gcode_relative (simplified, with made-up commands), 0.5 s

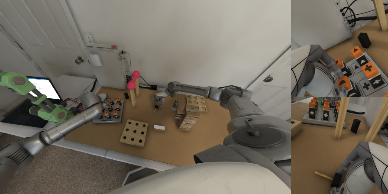R 580 -276 23, -29 24 -93, 64 76 0, 18, tips 15 27 134, 16 74 135, 7 47 80, -11 44 71. L 658 109 96, 4 -5 -100, -97 23 -4, 9, tips 16 -34 134, 20 -68 135, 7 -49 68, -11 -47 60. Base. Head -18 48. Camera 130 -26 702, 63 -21 -74, -31 -95 0

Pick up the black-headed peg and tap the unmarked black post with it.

T1 G91 G1 X0.2 Y0.2 Z-2.0 A0.0 B0.0 C0.0 S8.7
T1 M100 (thumb) 0.6 5.0 0.0
T1 M100 (index) 0.8 -8.0 0.2
T2 G91 G1 X0.5 Y0.5 Z1.5 A0.0 B0.0 C0.0 S10.9
T2 M100 (thumb) -8.0 28.2 10.1
T2 M100 (index) -3.1 -27.0 10.8
